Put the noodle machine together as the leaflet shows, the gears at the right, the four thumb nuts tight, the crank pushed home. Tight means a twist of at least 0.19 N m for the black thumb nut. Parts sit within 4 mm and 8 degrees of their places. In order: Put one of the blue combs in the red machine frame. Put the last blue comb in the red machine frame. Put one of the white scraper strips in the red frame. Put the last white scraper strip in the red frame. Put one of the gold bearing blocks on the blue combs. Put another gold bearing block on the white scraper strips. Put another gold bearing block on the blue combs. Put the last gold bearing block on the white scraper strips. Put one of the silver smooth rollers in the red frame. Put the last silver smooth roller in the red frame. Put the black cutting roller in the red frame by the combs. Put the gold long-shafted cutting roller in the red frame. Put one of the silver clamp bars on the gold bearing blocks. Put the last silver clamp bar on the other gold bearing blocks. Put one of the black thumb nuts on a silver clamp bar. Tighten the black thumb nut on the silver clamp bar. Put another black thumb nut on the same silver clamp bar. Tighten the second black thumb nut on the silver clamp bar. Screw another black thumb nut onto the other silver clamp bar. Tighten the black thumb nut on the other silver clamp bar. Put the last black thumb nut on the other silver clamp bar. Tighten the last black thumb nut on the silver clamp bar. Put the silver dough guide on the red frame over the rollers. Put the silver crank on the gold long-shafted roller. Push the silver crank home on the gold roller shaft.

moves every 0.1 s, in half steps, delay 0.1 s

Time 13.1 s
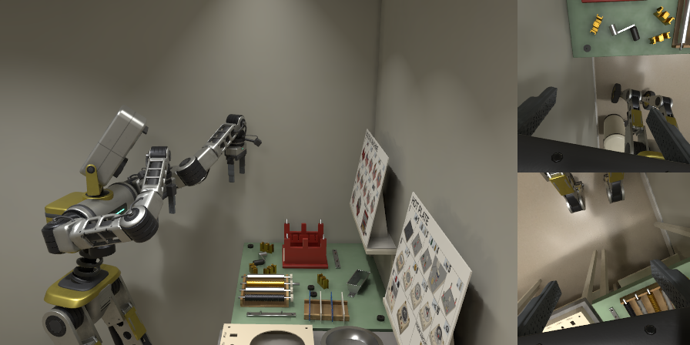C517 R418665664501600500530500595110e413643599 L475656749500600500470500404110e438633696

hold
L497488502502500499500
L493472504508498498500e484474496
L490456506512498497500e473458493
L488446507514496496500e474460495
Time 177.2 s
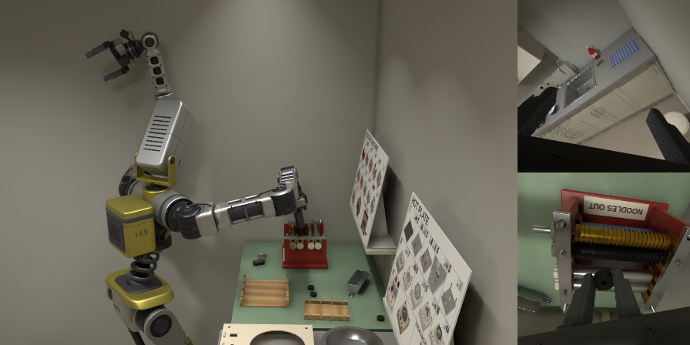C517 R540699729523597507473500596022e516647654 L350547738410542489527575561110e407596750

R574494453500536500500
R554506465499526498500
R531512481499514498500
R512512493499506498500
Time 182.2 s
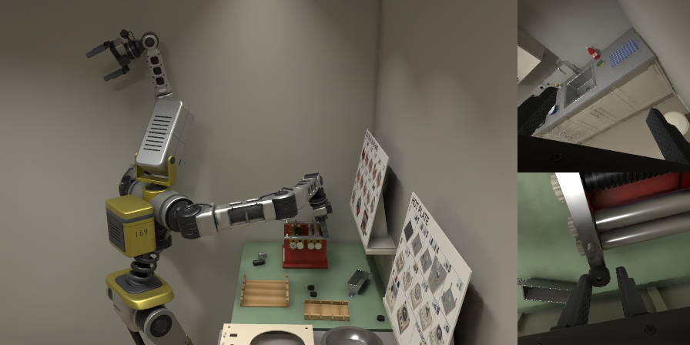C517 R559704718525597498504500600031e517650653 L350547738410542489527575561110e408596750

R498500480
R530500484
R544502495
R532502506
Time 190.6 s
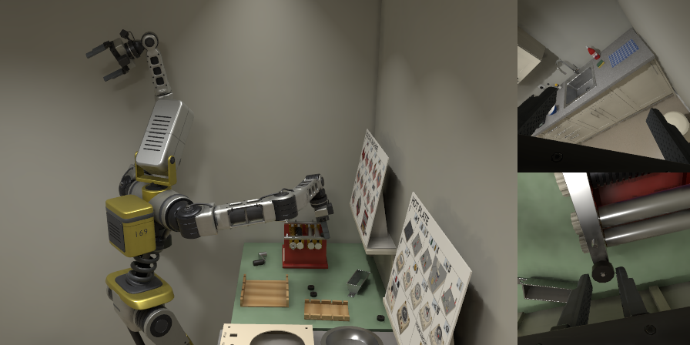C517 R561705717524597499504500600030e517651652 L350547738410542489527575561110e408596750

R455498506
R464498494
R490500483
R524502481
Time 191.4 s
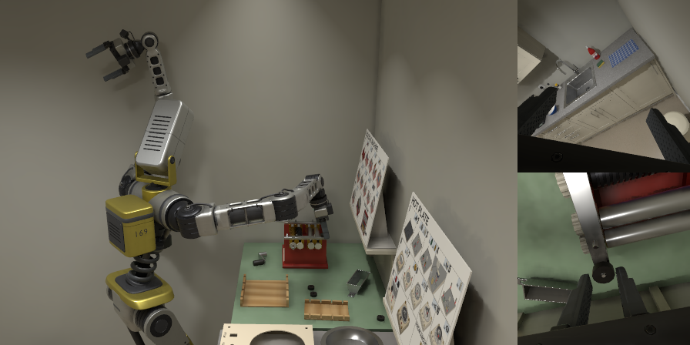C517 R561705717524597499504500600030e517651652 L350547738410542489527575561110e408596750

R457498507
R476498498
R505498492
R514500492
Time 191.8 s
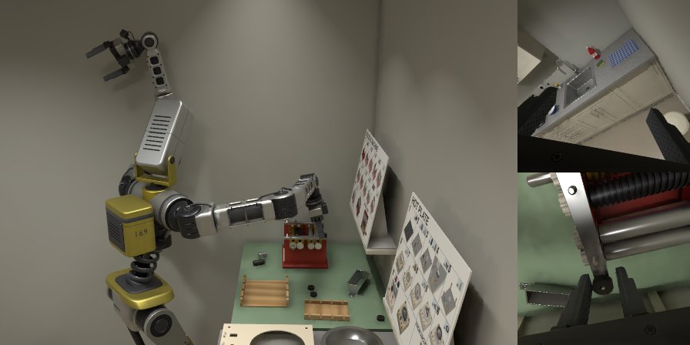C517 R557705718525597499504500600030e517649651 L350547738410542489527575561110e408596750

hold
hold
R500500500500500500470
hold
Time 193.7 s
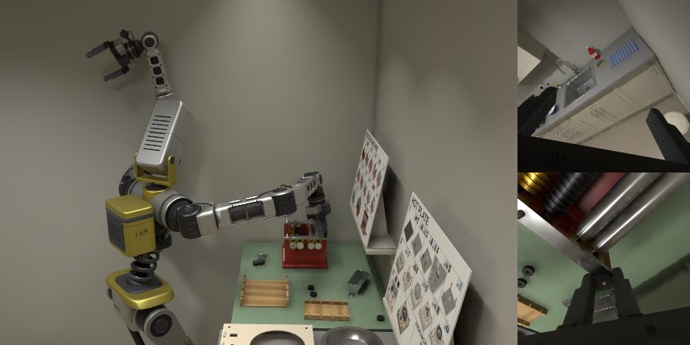C517 R558705717520597486557500582022e516650660 L350547738410542489527575561110e408596750

R500500500500536500500
R500500500500524500500
hold
hold
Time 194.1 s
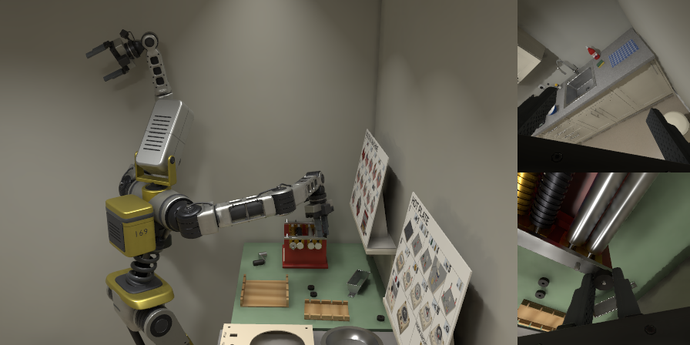C517 R558705717516597482573500568022e516650663 L350547738410542489527575561110e408596750

R500500500500516500500
R500500500500528500500
R500500500500534500500
R500500500500534500500
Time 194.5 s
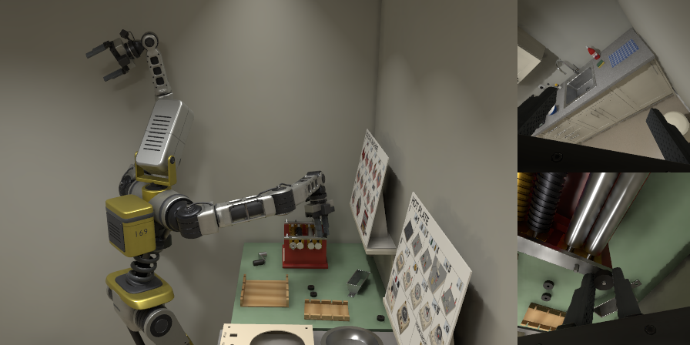C517 R558705717515597481580500561022e516650664 L350547738410542489527575561110e408596750

R500500500500534500500
R500500500500532500500
R500500500500520500500
hold
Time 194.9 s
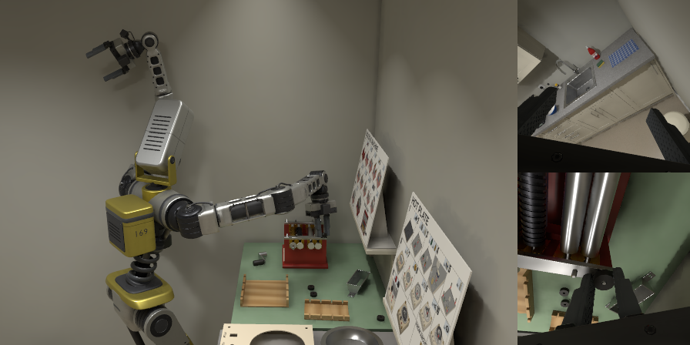C517 R558705717510597478591500540024e515651668 L350547738410542489527575561110e408596750

hold
R500500500500502500514
R500500500500502500513
hold
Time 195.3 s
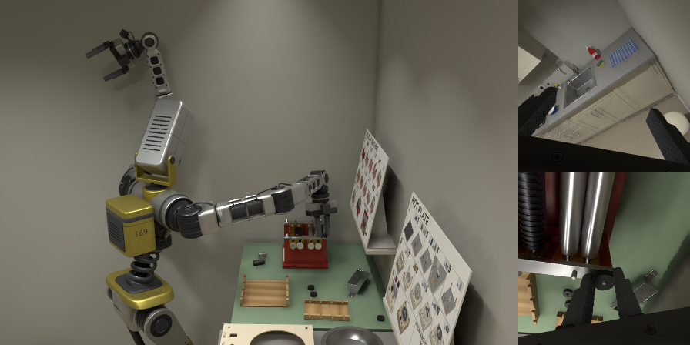C517 R558705717509597478593500538032e515651668 L350547738410542489527575561110e408596750

hold
R501496502
R499490503
R497480502500502500500
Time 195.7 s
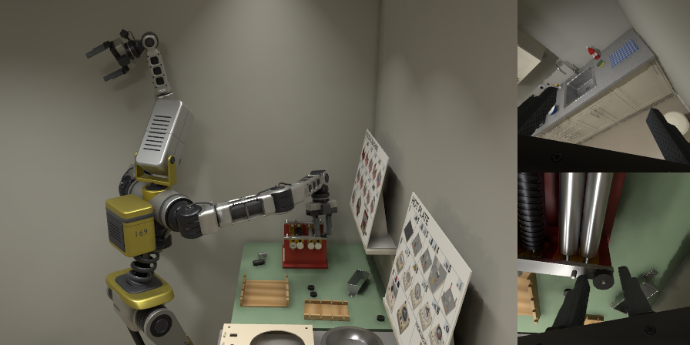C517 R558704717509597478593500537036e515651668 L350547738410542489527575561110e408596750

R492468498500504500500
R482464485501512502503
R470470467504526502500
R464492445508540502505
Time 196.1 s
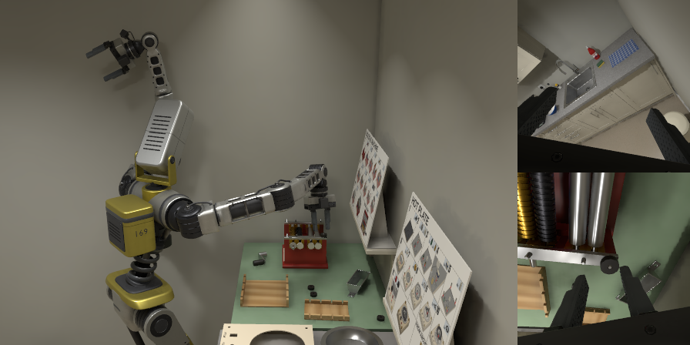C517 R555698715507597478595500530039e515648667 L350547738410542489527575561110e408596750

R463520427511554503500e508502394
R465542416513562502505
R473556413514566501500
R480566414513568499505
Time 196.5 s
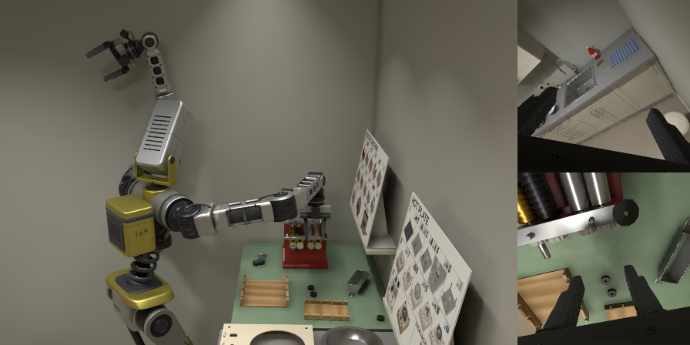C517 R547703699499599486599499489050e516648645 L350547738410542489527575561110e408596750

R483568414512568497500
R487564421511564495503
R490558429510556497500
R492544444507544496500
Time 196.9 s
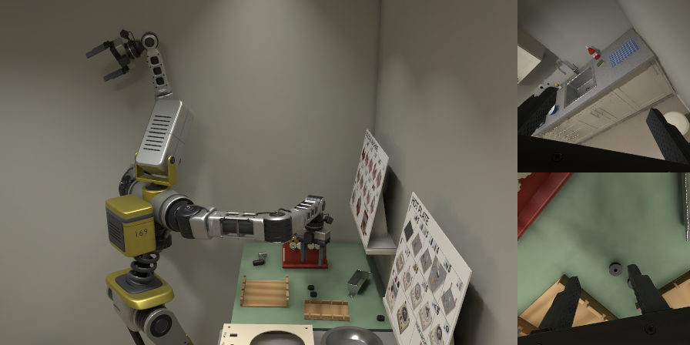C517 R544718681498600497582500443058e511656621 L350547738410542489527575561110e408596750

R494528464504530495500
R498516480502516499500
hold
R501500497500500500500
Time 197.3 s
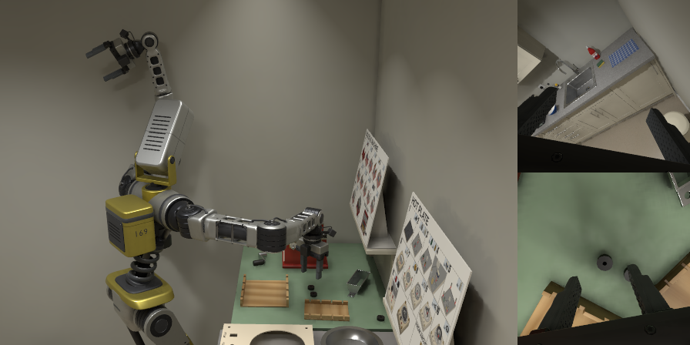C517 R543723674500600500569500428058e507659612 L350547738410542489527575561110e408596750

R500498500
hold
hold
R500508500500500500496
R500518500500500500484
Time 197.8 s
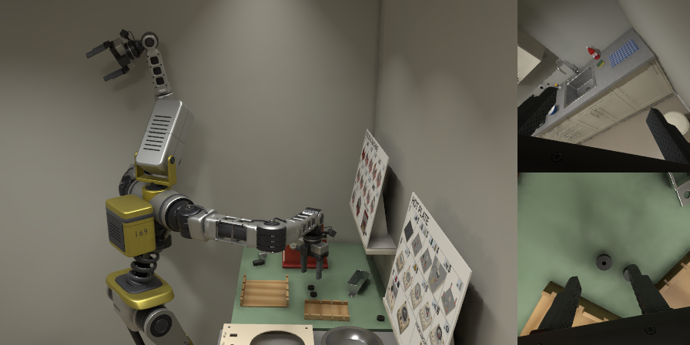C517 R543723674500600500569500428058e507659612 L350547738410542489527575561110e408596750

R500532500
R500544500
R500546500
R500540500
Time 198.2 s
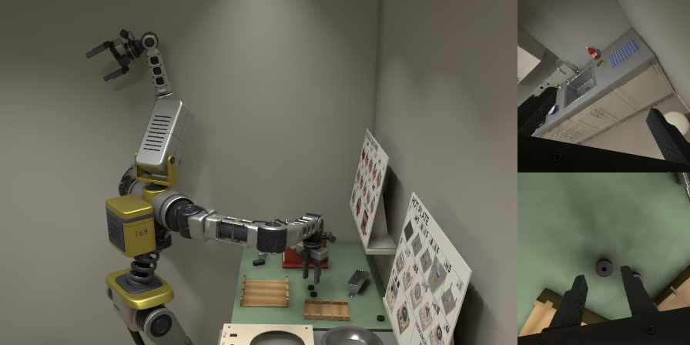C517 R543730674500600500569500428042e507661612 L350547738410542489527575561110e408596750

R500530500
R500518500500500500497
R500508500
hold
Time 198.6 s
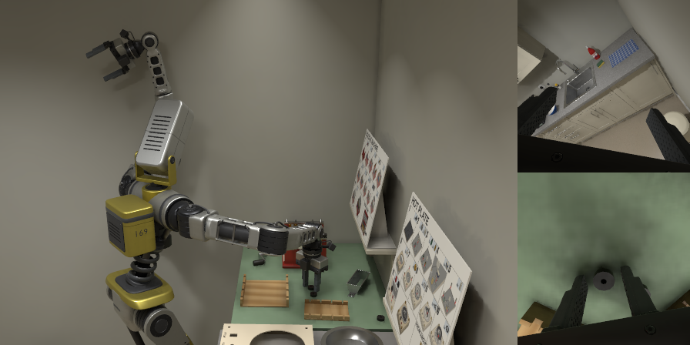C517 R543737674500600500569500428038e508662613 L350547738410542489527575561110e408596750

hold
R500500500500500500461
hold
hold
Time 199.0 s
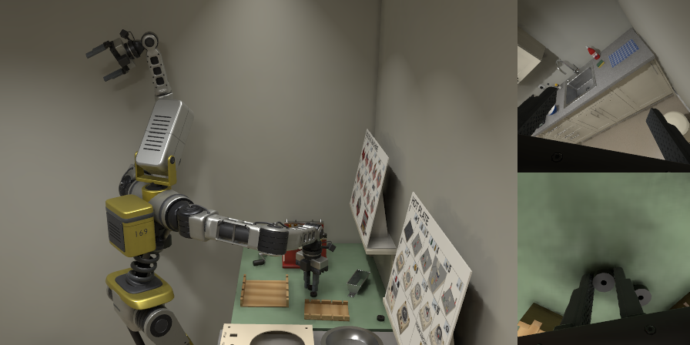C517 R543737674500600500569500428024e508662613 L350547738410542489527575561110e408596750

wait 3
R500492500
R499484503
R494466513500504500500
R488450526500506500500e503482510
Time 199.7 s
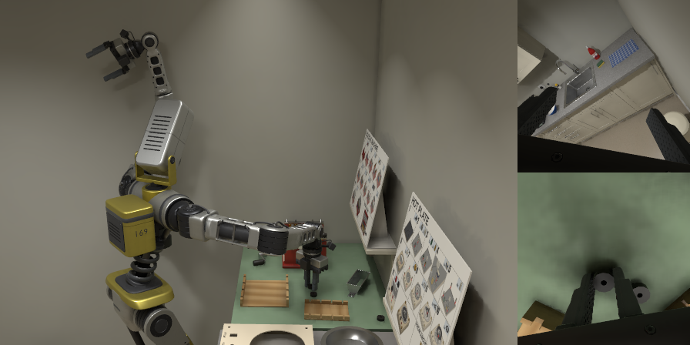C517 R542735674500600500569500428024e508662613 L350547738410542489527575561110e408596750

R480434545500512500500e511474522
R475422559500516500500
R470416570498518501500
R467416576498520501500
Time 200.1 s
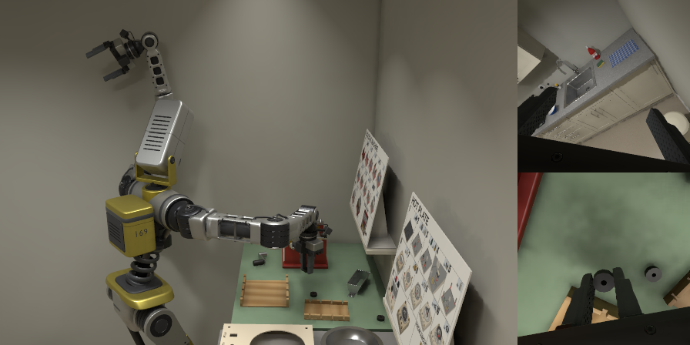C517 R539721683500600501563500422024e510657617 L350547738410542489527575561110e408596750

R465420582500520500500
R465428585501522502500
R461444587501524502500e513462576
R461458587500524500500
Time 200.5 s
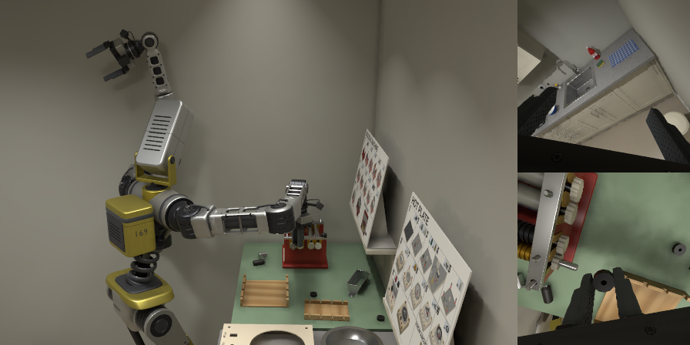C517 R531704701500600500549500413024e514650631 L350547738410542489527575561110e408596750

R469478572500518500500
R477496554500514500500
R487508529
R496510512
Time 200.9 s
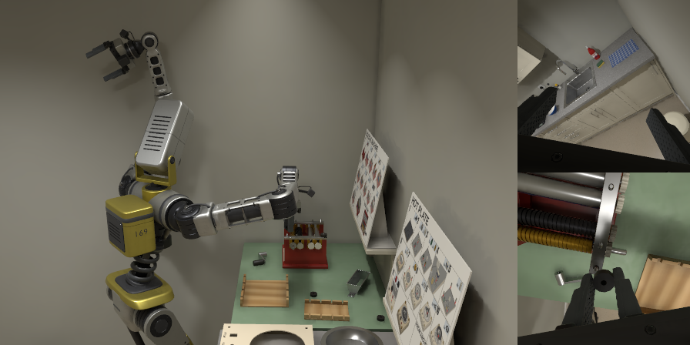C517 R524698717500600500536500407024e516645645 L350547738410542489527575561110e408596750

R499508503
R500502500500502500500
hold
hold
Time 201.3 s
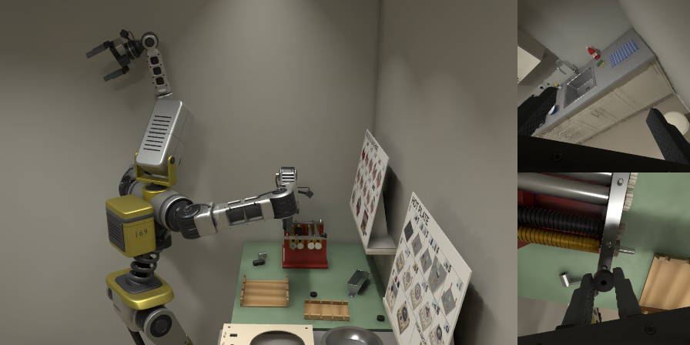C517 R523699719500600500534500406024e516646647 L350547738410542489527575561110e408596750

hold
R502502499
R503506501
R501510502
R500510500
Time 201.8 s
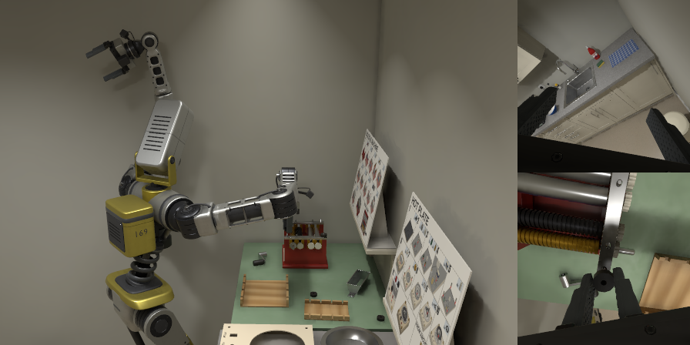C517 R524700719500600500534500406024e516646647 L350547738410542489527575561110e408596750

R500510500
R500512500
R500512500
R500512500
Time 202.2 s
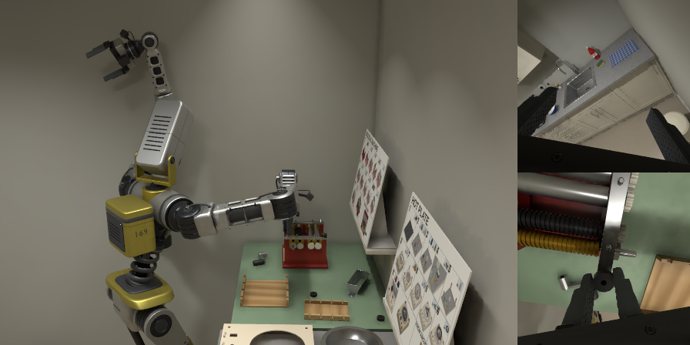C517 R524703719500600500534500406024e516647647 L350547738410542489527575561110e408596750

R500512500
R501498502
hold
hold
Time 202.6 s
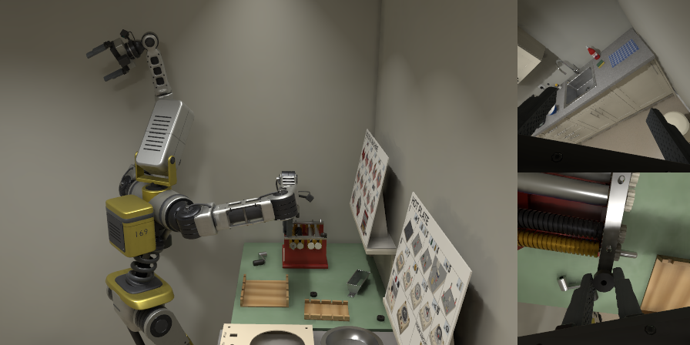C517 R524703719500600500534500406023e516647647 L350547738410542489527575561110e408596750

hold
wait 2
R502502499
R502506496
R501506497
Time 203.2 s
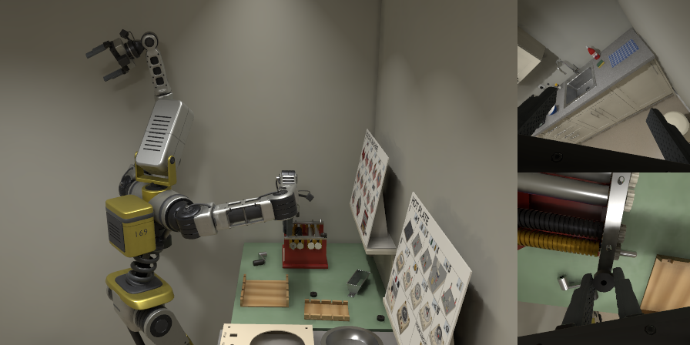C517 R524703719500600500534500406023e516647647 L350547738410542489527575561110e408596750

R499502498
R497502499
R497500502
R500500504
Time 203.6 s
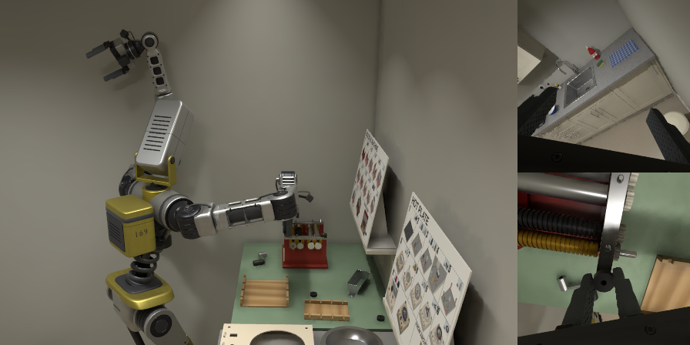C517 R523704719500600500534500406023e516648646 L350547738410542489527575561110e408596750

hold
R504500502
R504500500
hold
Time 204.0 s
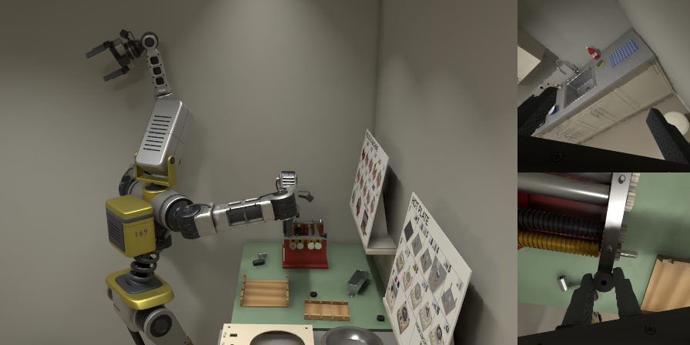C517 R524704719500600500534500406023e516648647 L350547738410542489527575561110e408596750

R503500498
R502500499
R500500500
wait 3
R500502500
R500504500
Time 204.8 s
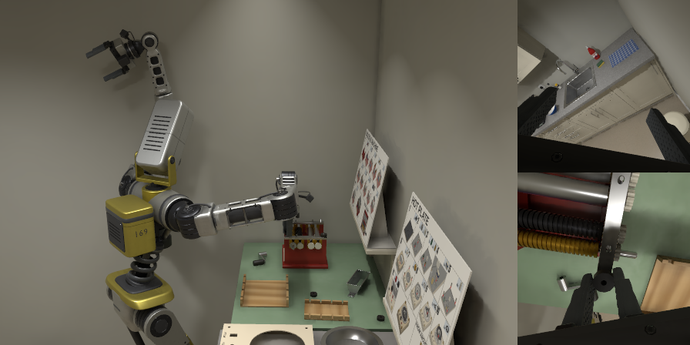C517 R524704719500600500534500406023e516648647 L350547738410542489527575561110e408596750

R500504500501498502500
R502504499
R502502499500500500500
hold
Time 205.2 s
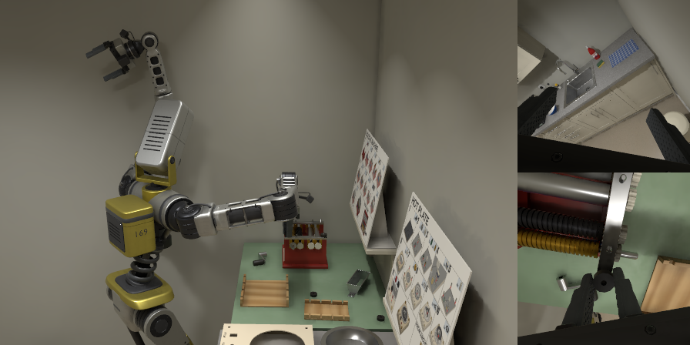C517 R524705719499600500535501406024e516648647 L350547738410542489527575561110e408596750

hold
R503498501500500500515
R503498501500500500506
R500500500
hold
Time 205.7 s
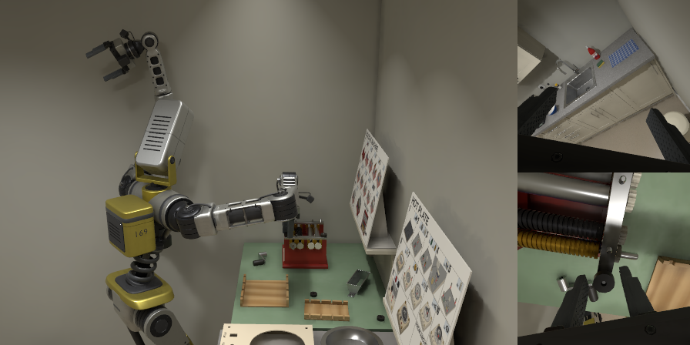C517 R524704719499600500535501406033e516648647 L350547738410542489527575561110e408596750

R501500502
R509500511
R512498516
R486498504499500498500
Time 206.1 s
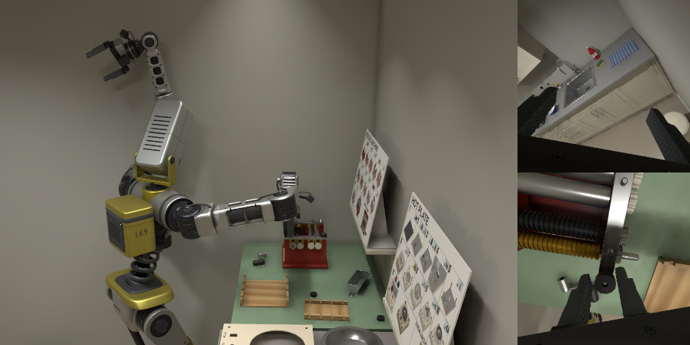C517 R525704720499600500535501406029e516648648 L350547738410542489527575561110e408596750

R464500491
R471500483
R493498481
R526498493
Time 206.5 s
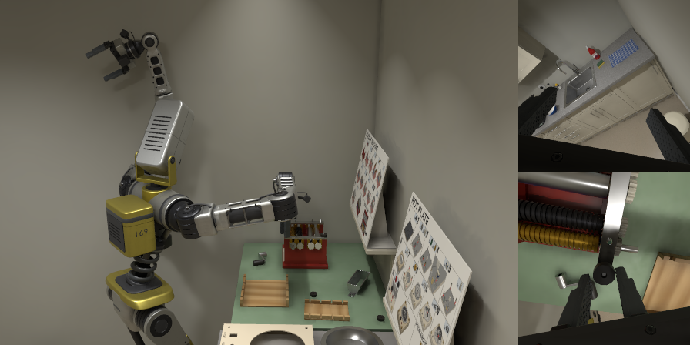C517 R521704718501600500535500406029e516648646 L350547738410542489527575561110e408596750

R542500512
R530502519
R502502520
R472500508
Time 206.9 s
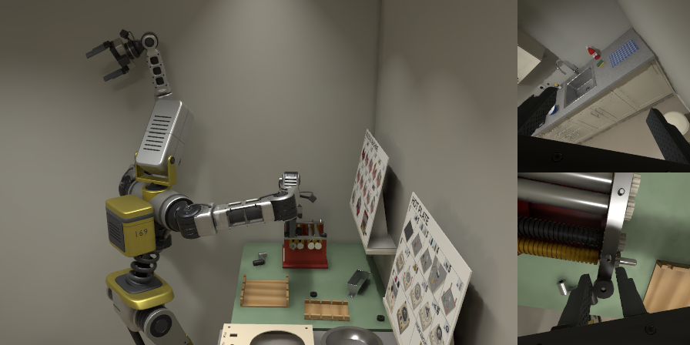C517 R527704719500600500535500406029e516649648 L350547738410542489527575561110e408596750

R458500488
R468498482
R496498481
R526500493
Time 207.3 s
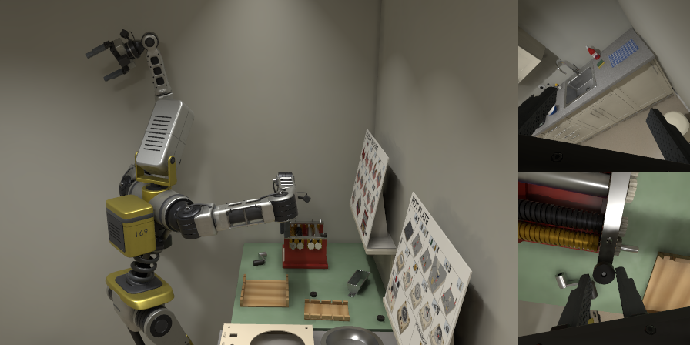C517 R521704718501600500535500406029e516648646 L350547738410542489527575561110e408596750

R544502511
R530502519
R502502520e499492517
R472500508
